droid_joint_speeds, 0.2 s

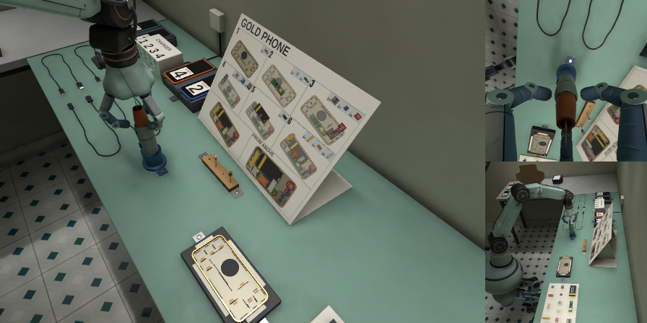R joints 0 25 83 0 61 50, 531 1 132, -1 0 -100, 65 -76 0, 48, tips 0 -32 133, 28 15 132, -27 17 133. Torso joints 192. Base. Camera 123 -350 561, 64 19 -75, 29 -96 1

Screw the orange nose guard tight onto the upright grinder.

[0.00, -0.01, 0.00, 0.00, 0.01, 0.00, 0.66, 0.000, 0.000, 0.000, 0.000, 0.000, 0.005, 0.006, -0.007, 0.000, 0.000, 0.000, 0.000, 0.00]
